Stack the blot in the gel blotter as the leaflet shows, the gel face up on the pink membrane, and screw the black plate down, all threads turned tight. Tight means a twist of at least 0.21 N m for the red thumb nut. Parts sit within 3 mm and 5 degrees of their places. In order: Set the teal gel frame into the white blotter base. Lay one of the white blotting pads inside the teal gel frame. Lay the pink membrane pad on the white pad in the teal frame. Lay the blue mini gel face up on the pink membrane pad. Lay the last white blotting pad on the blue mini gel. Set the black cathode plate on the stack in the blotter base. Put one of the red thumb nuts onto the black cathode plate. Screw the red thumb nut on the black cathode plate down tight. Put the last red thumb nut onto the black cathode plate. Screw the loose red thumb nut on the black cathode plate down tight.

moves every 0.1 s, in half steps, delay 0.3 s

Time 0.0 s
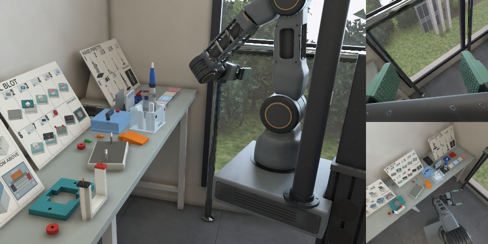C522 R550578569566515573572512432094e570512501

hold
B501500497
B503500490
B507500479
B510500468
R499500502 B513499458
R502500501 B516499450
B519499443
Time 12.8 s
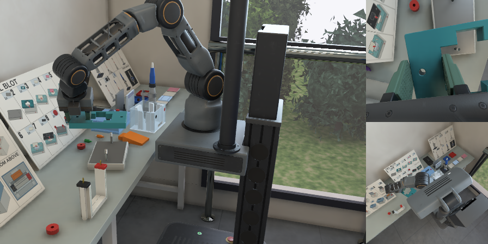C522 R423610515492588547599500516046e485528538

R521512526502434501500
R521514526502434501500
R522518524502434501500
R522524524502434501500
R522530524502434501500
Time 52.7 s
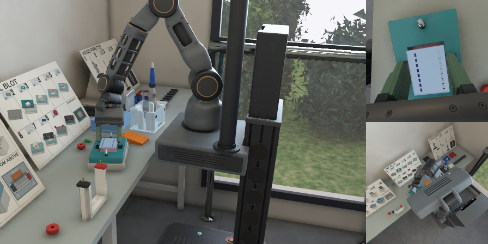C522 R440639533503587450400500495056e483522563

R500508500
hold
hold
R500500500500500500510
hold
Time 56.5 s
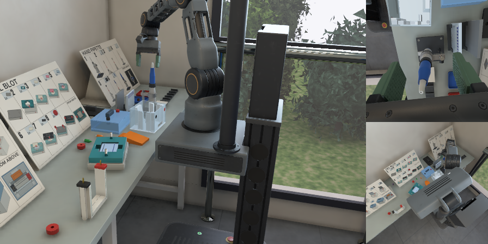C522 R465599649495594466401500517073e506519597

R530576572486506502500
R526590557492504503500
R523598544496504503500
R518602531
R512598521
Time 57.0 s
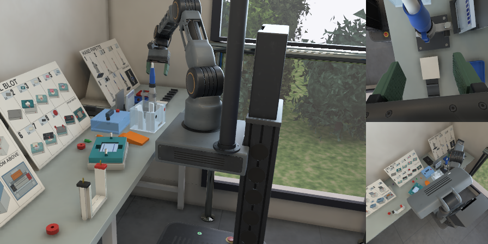C522 R473614669490587452402500521073e504533618

R506574512501500498500
R503550504
R500524500
hold
hold
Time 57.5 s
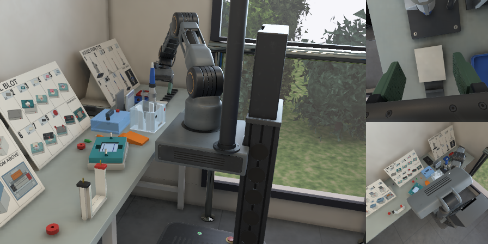C522 R477638675489586451403500523073e504548630

hold
hold
R498516499
R496532498500502500500
R498536499
R500532500
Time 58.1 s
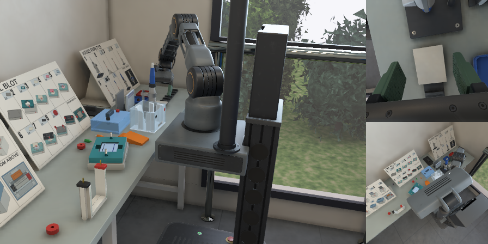C522 R477640675489587451403500523073e504549631

R500526500
R500520500
R500510500
hold
R500500500500500500482
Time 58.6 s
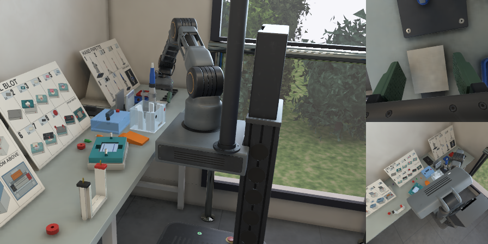C522 R476649675488587451403500524073e503554634

hold
hold
hold
hold
hold
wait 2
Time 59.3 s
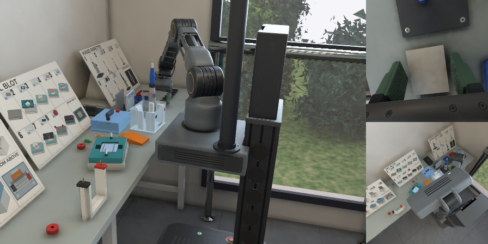C522 R476649675488587451403500524063e503554634

R501484498500500500497
R501464498
R509440495
R520424490
R536416475
R546420460
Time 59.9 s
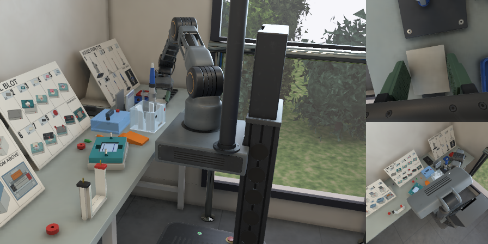C522 R476646675488587451403500524057e503552633

R546432440
R540444421498498499500
R525458406497494501500
R511472397497494501500
R498482393497492501500
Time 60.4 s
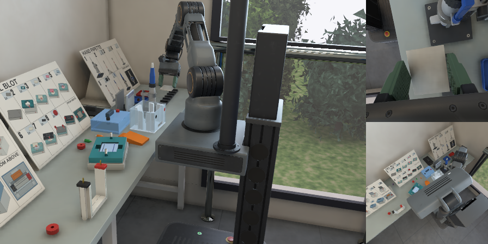C522 R486625666488587452403500524057e510535621

R486488394496492503500
R476494393496492505500
R469498392496492505500
R466500395496490503500
R463502396498490504500
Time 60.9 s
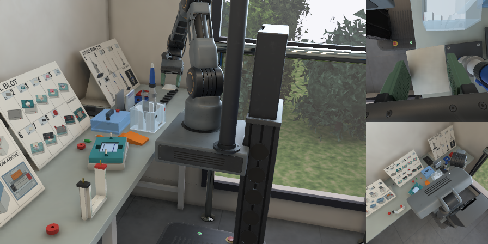C522 R488617639490586450402499518057e513520601

R460504399499492502500
R457506400500490500500
R454508401500490500500
R454508401501490498500
R453508402504490497500
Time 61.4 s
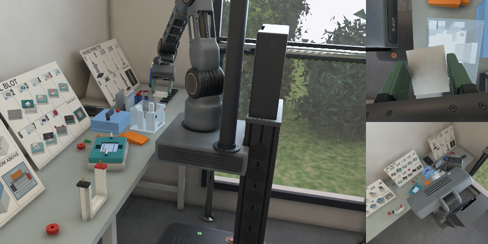C522 R478617608492585448401497510057e513514582

R451510403503490499500
R450510405501492498500
R450512405501492498500
R448514404500494500500
R446514404499496502500
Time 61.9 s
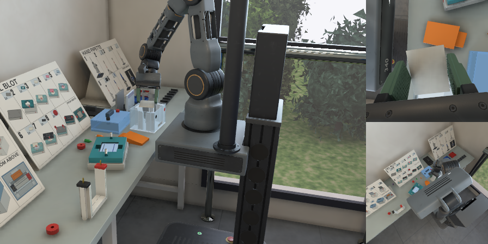C522 R467619584499586450400499501057e513513575

R445514405
R445518405
R447522406497500501500
R448528409
R453538418
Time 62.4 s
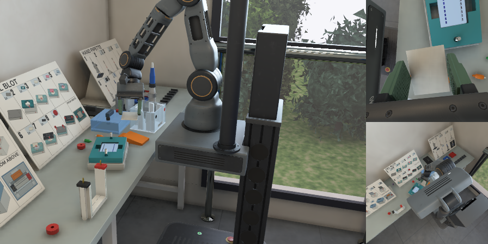C522 R452623556502587451400500495057e503514570

R461546433
R477546460
R491540487
R498524499
R500510500500500500500
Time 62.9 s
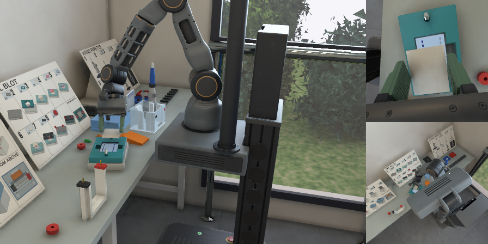C522 R441633535503587450400500495057e487520564

hold
hold
R501502494
R500506487
R500510487
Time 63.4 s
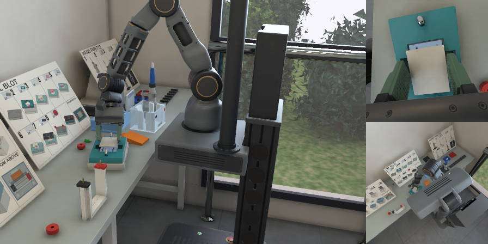C522 R440638535502587450400500495057e484522564

R501514494502500501500
R501514498
R500514500
hold
hold
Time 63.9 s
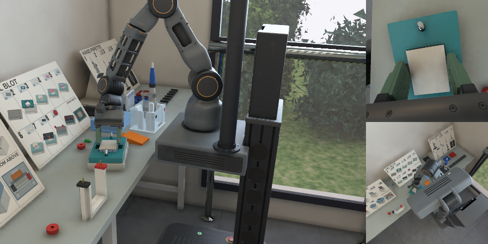C522 R440640533502587451400500495057e483523563

hold
hold
R500500500500500500509
hold
hold
hold
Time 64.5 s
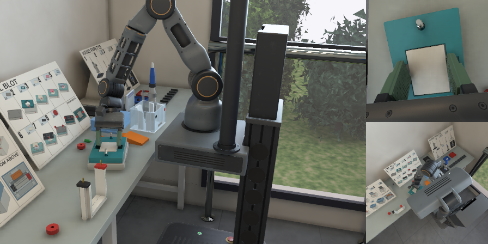C522 R440642533502587451400500495057e481524563

hold
hold
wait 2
R500484500
R498468504500502500472
R494460522503508499500
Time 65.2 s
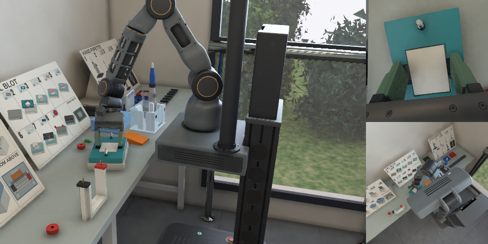C522 R440642533502587451400500495066e481524563

R484458543506516496500
R476460568511528496500
R471462588515538496500
R468466600521546499500
R465472605523552502500
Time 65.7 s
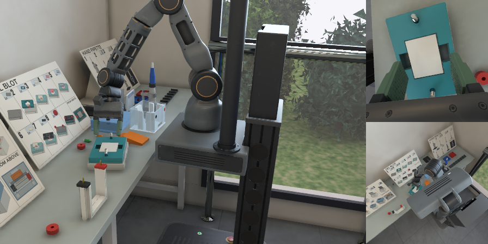C522 R438632539499589454400501504065e488520565

R467480606524556505500
R469488607523558509500
R468492609521562512500
R468498609516562512500
R466502608509562513500
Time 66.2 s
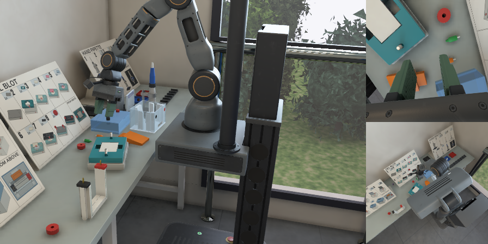C522 R428625570479595479416493553038e498516571

R464508607501562512500
R464510604494560508500
R464514603489558508500
R463518602486554507500
R461520601484552506500
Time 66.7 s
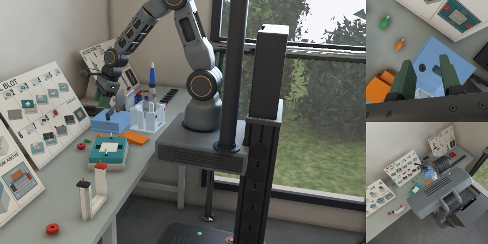C522 R419625598465594500459484590038e494518578

R457522599486550507500
R456522597488546506500
R454522596490542506500
R454524598494538508500
R454524591497526507500
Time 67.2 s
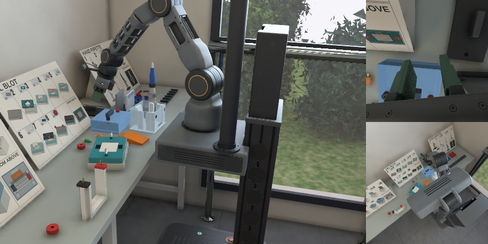C522 R410630623462592505502495600038e485525588

R456524579498512504500
R466522557
R477518538502502501500
R489508519
hold
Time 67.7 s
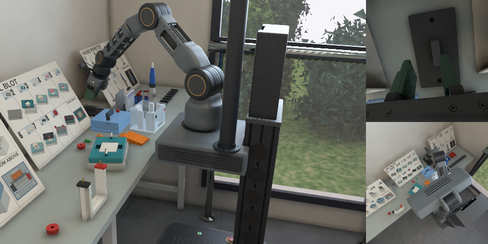C522 R398636646460591510526501597038e475538601

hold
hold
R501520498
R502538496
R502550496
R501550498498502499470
